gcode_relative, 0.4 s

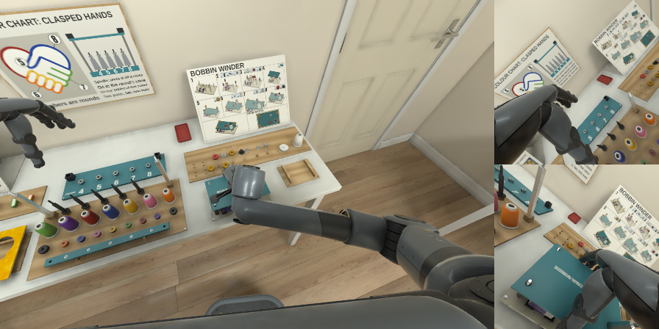R 485 8 52, 0 0 -100, 97 24 0, 96, tips 17 -16 120, 30 113 119, 6 110 122, -19 113 118. L 480 400 324, 0 1 -100, -100 -1 0, 96, tips 17 13 122, 29 -106 123, 6 -107 125, -18 -107 121. Base. Head -5 52. Camera 125 -6 646, 61 -5 -79, -9 -100 0

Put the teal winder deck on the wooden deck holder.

T1 G91 G1 X-0.8 Y0.1 Z8.5
